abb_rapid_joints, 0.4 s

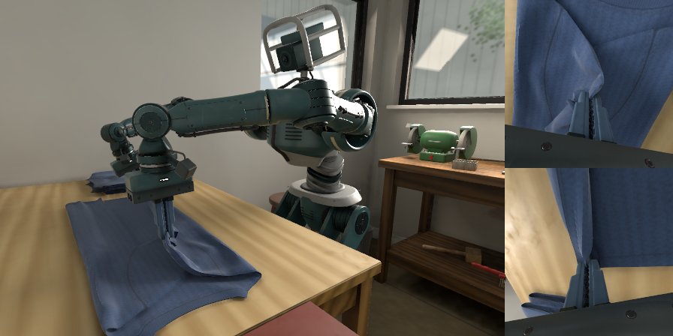R joints 98 34 -118 60 -64 95 -68, 510 -295 840, -39 0 -92, 92 0 -39, 4. L joints 98 23 -110 50 -72 86 -64, 606 223 877, -6 1 -100, 100 1 -6, 3. Torso joints 308. Base. Camera 779 742 1101, -57 -80 -19, -81 58 1
T_ROB_R: MoveAbsJ [97.9,33.7,-117.6,60.2,-63.7,95.1,-68.5], vmax, fine, tool0;
T_ROB_R: g_MoveTo 3.6;
T_ROB_L: MoveAbsJ [98.4,22.6,-109.9,50.3,-72.2,85.8,-64.5], vmax, fine, tool0;
T_ROB_L: g_MoveTo 3.0;
Set_torso [307.5];
Set_base [0.0,0.0,0.0];

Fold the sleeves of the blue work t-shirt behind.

T_ROB_R: MoveAbsJ [95.2,30.4,-117.5,53.0,-62.5,98.3,-71.8], vmax, fine, tool0;
T_ROB_R: g_MoveTo 0.6;
T_ROB_L: MoveAbsJ [93.6,17.3,-109.7,38.8,-72.3,85.3,-70.1], vmax, fine, tool0;
T_ROB_L: g_MoveTo 0.0;
Set_base [0.3,0.2,0.0];
